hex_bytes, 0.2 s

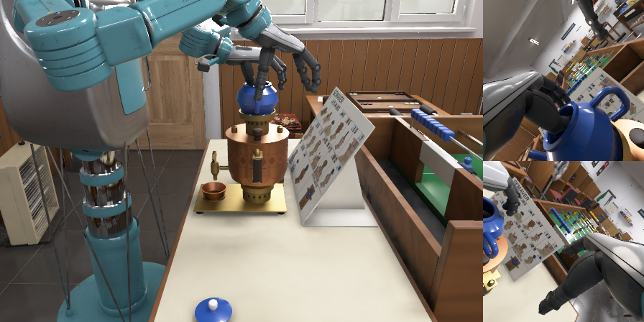R 87 169 752, 8 100 3, 95 -9 30, 96, tips 15 -12 123, 24 103 125, 6 106 126. L 75 205 933, 50 86 8, -87 50 5, 26, tips 15 -26 124, 24 -67 125, 6 -68 125. Base. Camera 529, 0 40 92, 100 1 0

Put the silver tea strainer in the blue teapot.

8008008008008008000028008008008008008008008008007F57F97B4800800800B80800800800800800800800800800800800800
